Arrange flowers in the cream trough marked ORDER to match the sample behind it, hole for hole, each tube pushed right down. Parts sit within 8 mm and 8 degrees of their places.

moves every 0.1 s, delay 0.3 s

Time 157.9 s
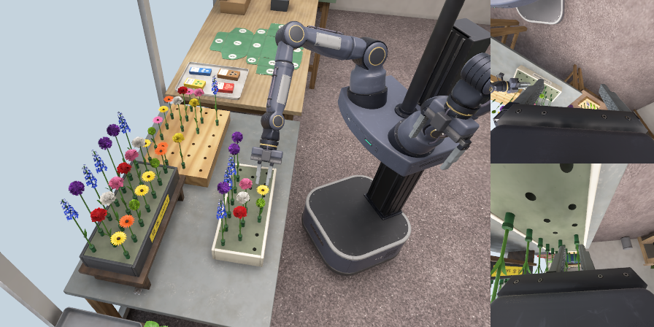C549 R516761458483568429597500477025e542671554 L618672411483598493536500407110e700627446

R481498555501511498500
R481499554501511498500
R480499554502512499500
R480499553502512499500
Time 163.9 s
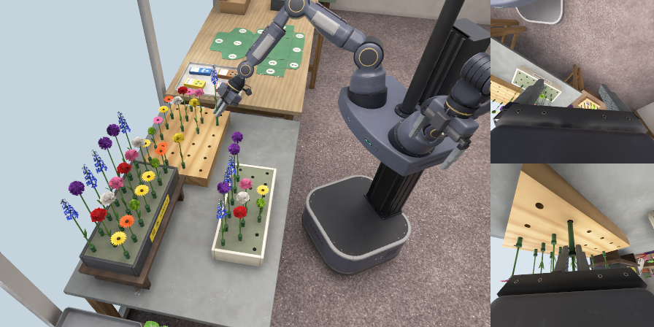C549 R469761551444574463555500417013e552663599 L618672412483598493536500407110e700627446

hold
R501493499
R502486496
R505479487500499500500
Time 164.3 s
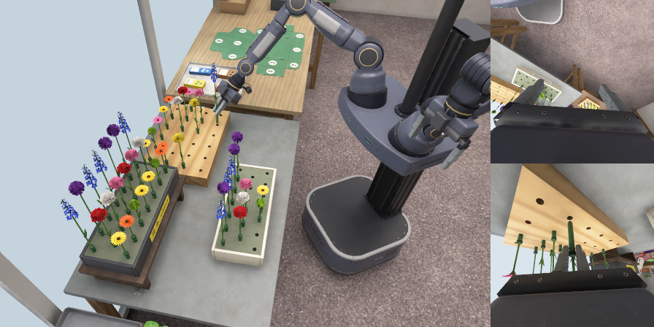C549 R469760551444574463555500417013e552662599 L618672412483598493536500407110e699627446

R510478476500497500500
R514482462500495500500
R518490453500494500500
R520494449500493500500
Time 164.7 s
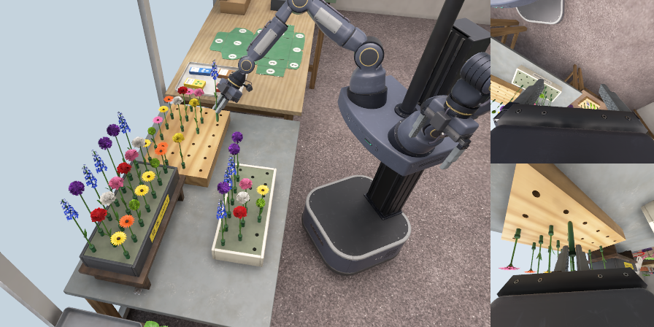C549 R470754547444574462556500417013e553658597 L618672412483598493536500407110e700627446

R521496449500493500500
R521497449500493500500
R521499449500493500500
R522500448500493500500
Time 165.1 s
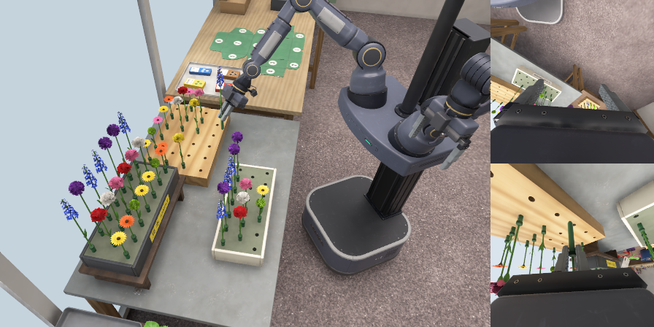C549 R477750528448574458563500422013e553652587 L618672411483598493536500407110e699627446

R522500449500493500500
R522501449500494500500
R521502452500494500500
R520508456500495500500
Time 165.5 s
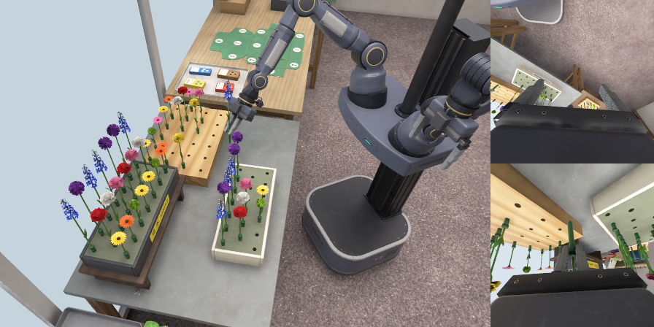C549 R485750507452574453570500429013e552649574 L618672411483598493536500407110e700627446

R516512466500496500500
R511515479
R505513491
R502508499
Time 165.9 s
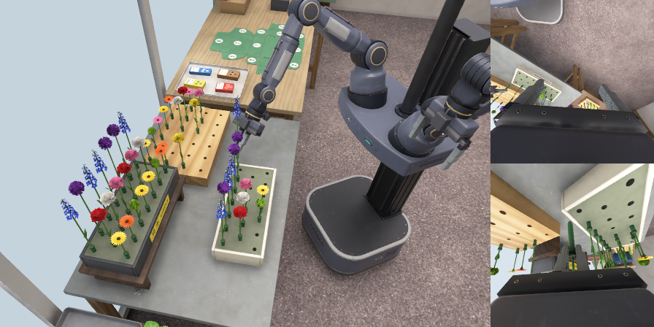C549 R493753488456574450576500435013e552649559 L618672411483598493536500407110e700627446

hold
R500499501
hold
hold
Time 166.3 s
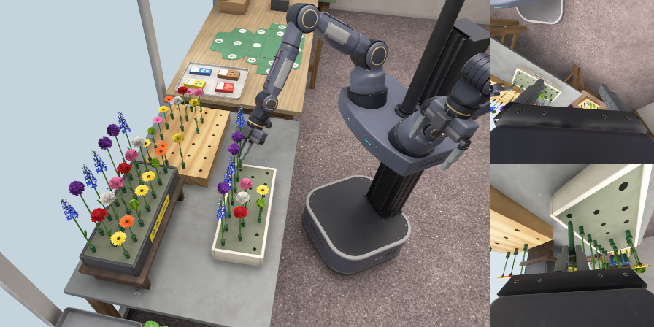C549 R495757484457574449576500435013e551653553 L618672411483598493536500407110e700627446

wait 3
R501499502
hold
hold
R500499501
hold
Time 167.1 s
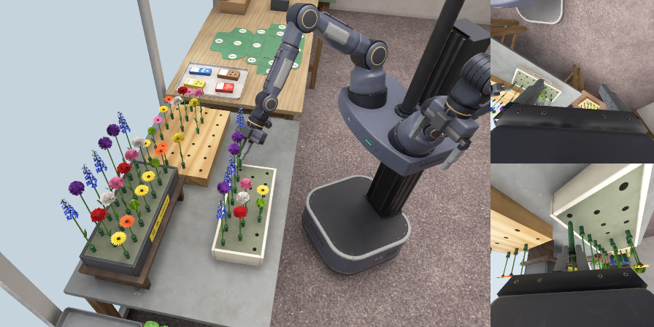C549 R495757484457574449576500436013e551653553 L618672411483598493536500407110e700627446

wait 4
R501502501
R501507501499500499500
R501514500
R501521501
R501525501
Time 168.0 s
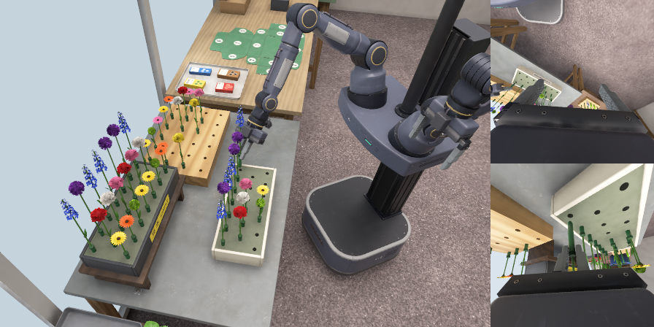C549 R495757484457574449576500436013e551653553 L618672411483598493536500407110e700627446

R501526501
R501523501
R501519500
R500512501
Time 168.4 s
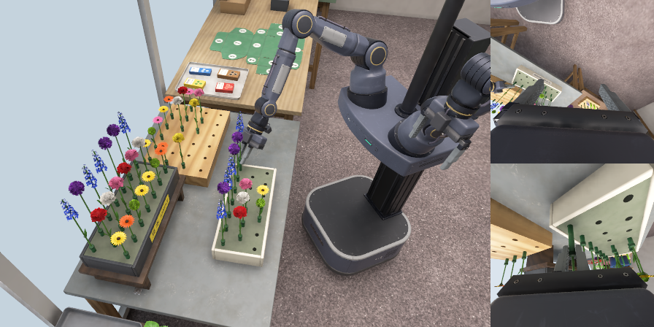C549 R495765484458574448576499436013e547660554 L618672411483598493536500407110e700627446

R501507501500500500513
hold
hold
hold
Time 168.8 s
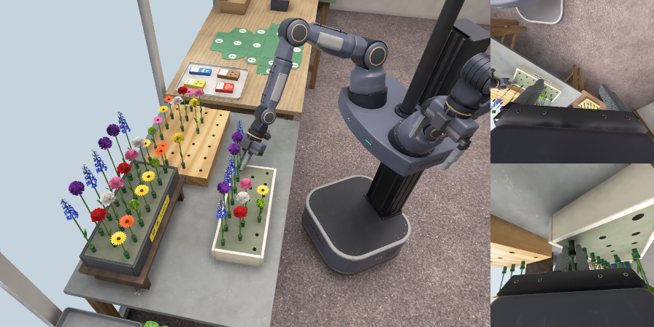C549 R495774484458574448576499436013e544667553 L618672411483598493536500407110e700627446

hold
hold
hold
hold
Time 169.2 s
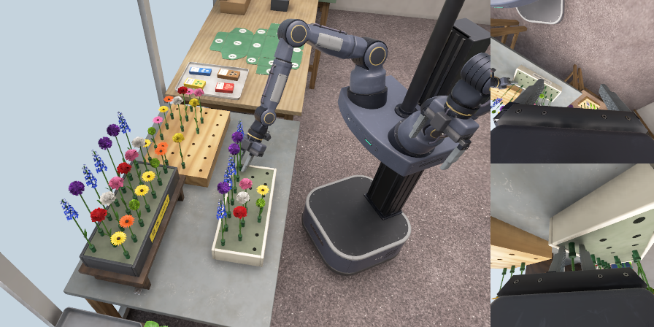C549 R495774484458574448576499436026e544667553 L618672411483598493536500407110e700627446

R503494504
R507488508
R513477516
R517469523
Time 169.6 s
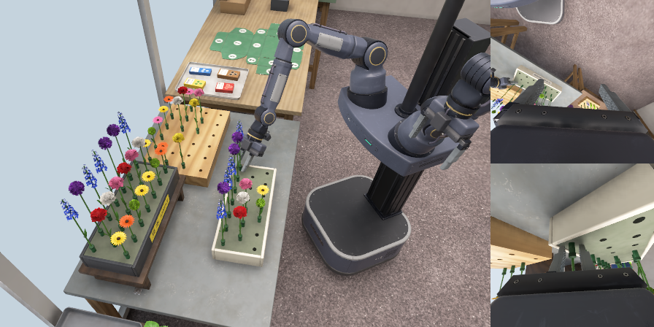C549 R495774484458574448576499436026e544667553 L618672411483598493536500407110e700627446

R513468528500502500500
R506474532501505499500
R491484538502510498500
R479490545502515498500
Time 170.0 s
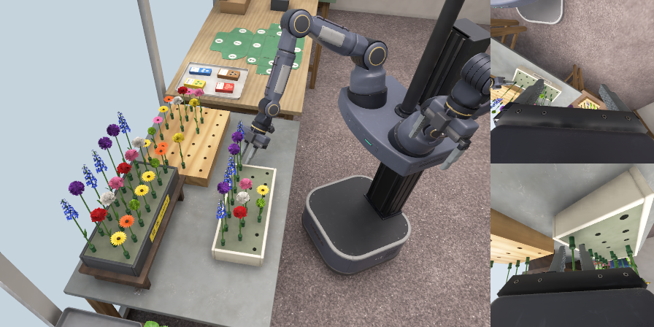C549 R500766489458574448576499435026e547658559 L618672411483598493536500407110e700627446

R471497549501517498500
R469498550501518499500
R469500550501519499500
R469499548501519500500
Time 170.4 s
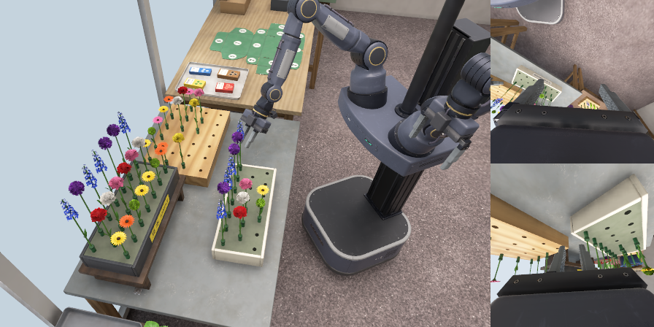C549 R497759504453576456567499426026e552649564 L618672411483598493536500407110e699627446

R468500549500519501500
R469500549500519501500
R470502550500519502500
R470502548500518502500
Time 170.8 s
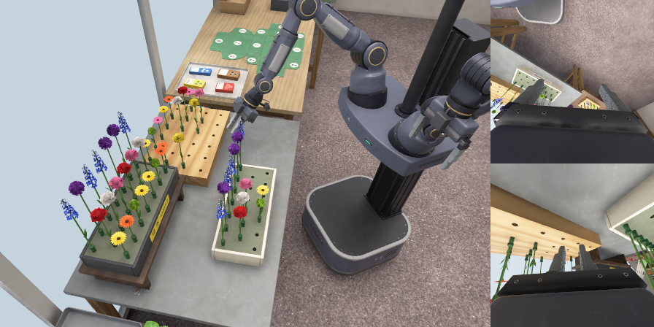C549 R485759525444577470546499411026e553648567 L618672411483598493536500407110e699627446

R470505545500517503500
R471506538501515503500
R479509524501510502500
R486508511500505501500
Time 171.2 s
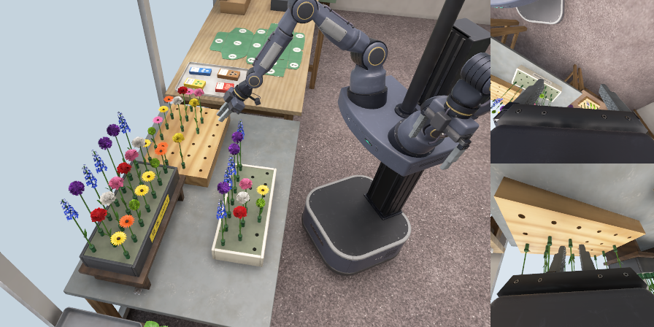C549 R472759545437576486521499402026e551650567 L618672411483598493536500407110e700627446

R494505504
R498501502
hold
hold
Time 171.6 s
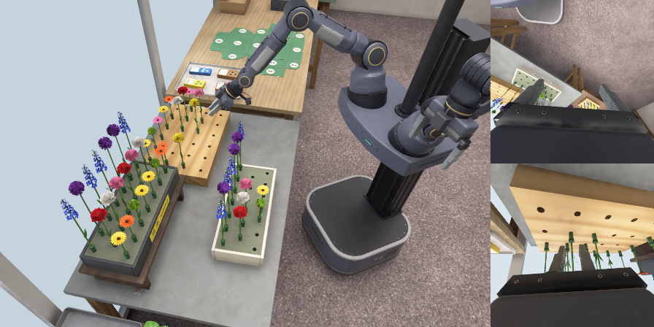C549 R462763556433575496506500400026e548656564 L618672411483598493536500407110e700627446

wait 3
R493508499
R485518499
R479525499
R478524499500500500490
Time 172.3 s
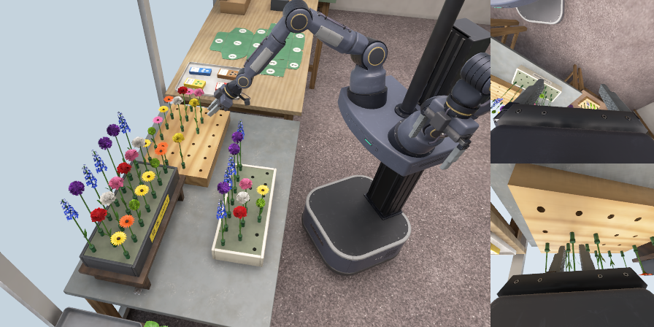C549 R461763556433574496506500400026e547657564 L618672411483598493536500407110e700627446

R484518499
R492510500
R497502500500500501500
hold
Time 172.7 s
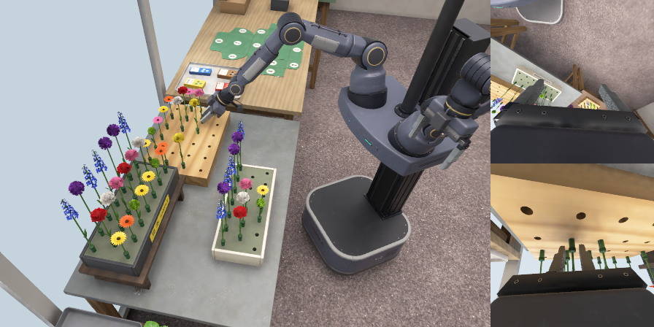C549 R453773555434575496506500400026e543668562 L618672411483598493536500407110e700627446

hold
hold
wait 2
R501499501500500500497
hold
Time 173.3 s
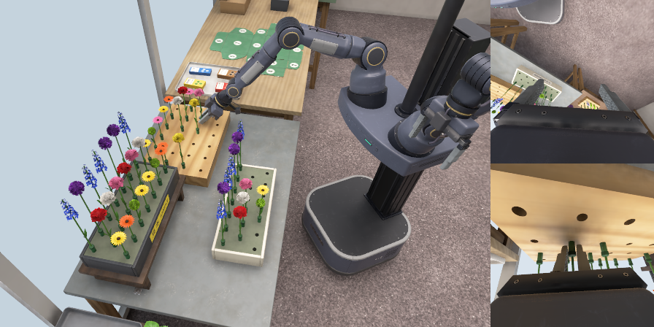C549 R451775555433574496506500400016e542672561 L618672411483598493536500407110e700627446

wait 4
R501494500
R501486500
R500476500
R501469501
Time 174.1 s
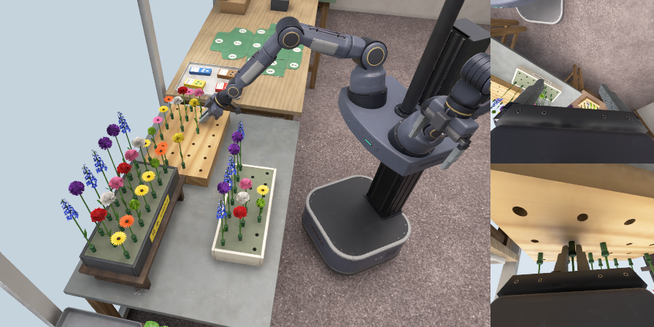C549 R451775555433574496506500400014e542672561 L618672411483598493536500407110e700627446

R501469501
R501474500
R501485500
hold
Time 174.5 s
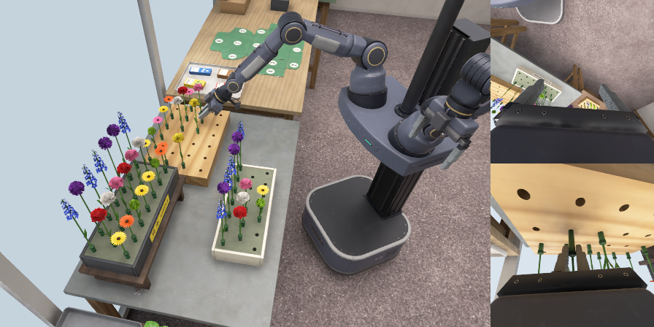C549 R451767555433574496506500400013e544665561 L618672411483598493536500407110e700627446

hold
hold
R502492499
R505484496
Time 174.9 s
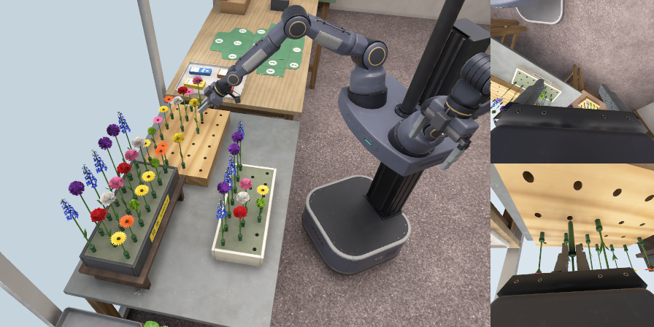C549 R451760555433574496506500400013e546660560 L618672411483598493536500407110e700627446

R515477487
R527476476
R535479467500499500500
R539484462
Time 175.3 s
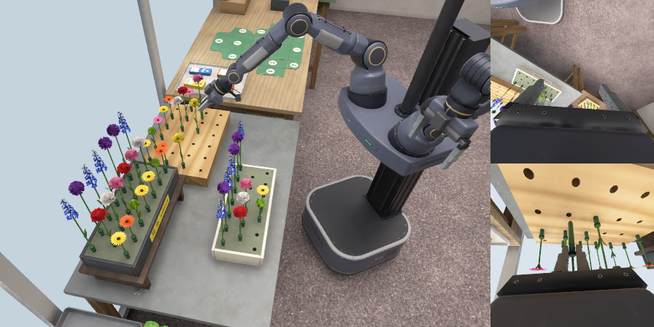C549 R453756554433574496506500400013e547658559 L618672412483598493536500407110e700627446

R541488459500498500500
R541490459500498500500
R540492459500497500500
R541492457500496500500
